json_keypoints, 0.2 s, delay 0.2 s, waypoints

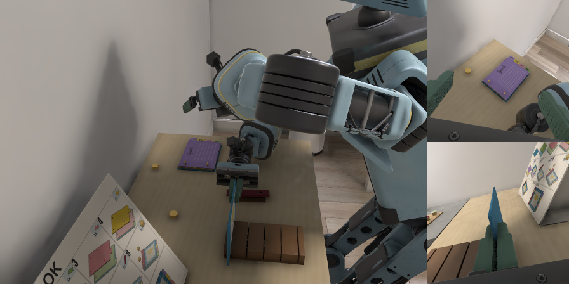R 381 196 898, -5 100 0, 100 5 0, 2. L 467 70 1085, 49 -65 -58, -83 -55 -7, 110. Base. Camera 270 978 1537, 17 -84 -52, -98 -19 -2
{"right": {"points": [387.2, 76.0, 898.0, 370.0, 195.3, 897.9, 392.3, 196.4, 898.0]}, "left": {"points": [409.1, 148.8, 1154.8, 413.4, 34.3, 1080.7, 521.3, 106.3, 1089.8]}, "base": [0.0, 0.0, 0.000]}

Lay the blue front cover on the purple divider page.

{"right": {"points": [390.9, 50.7, 930.3, 373.7, 169.8, 930.7, 393.7, 171.0, 930.7]}, "left": {"points": [408.7, 148.8, 1155.2, 413.1, 34.3, 1081.0, 520.9, 106.3, 1090.2]}, "base": [-0.2, 0.0, 0.000]}
